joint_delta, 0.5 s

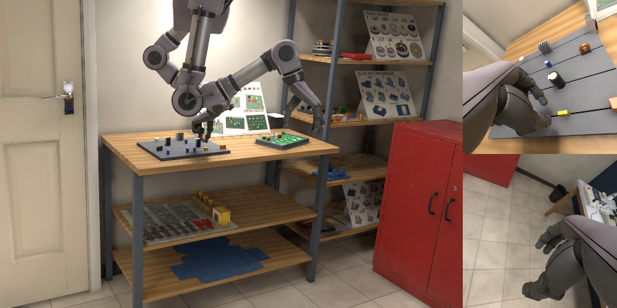R joints -15 3 140 0 -100 0, 313 -287 283, -21 -5 -98, 98 0 -21, 60, tips 15 9 125, 24 84 126, 5 84 125, -14 85 122, -36 84 110. L joints -47 0 108 -21 -92 149, -2 353 73, 0 0 -100, 82 -58 0, 6, tips 15 -31 125, 22 -61 125, 5 -43 75, -11 -40 66, -27 -38 60. Torso joints 659. Base. Camera 103 -1605 564, 1 96 -27, 100 0 6

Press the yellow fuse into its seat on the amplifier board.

R500498500499500499501t500500500i500500500m500499500r500501500l500500500 L550517405512540522499t500500500i500500500m500500500r500500500l500500500 B500500500
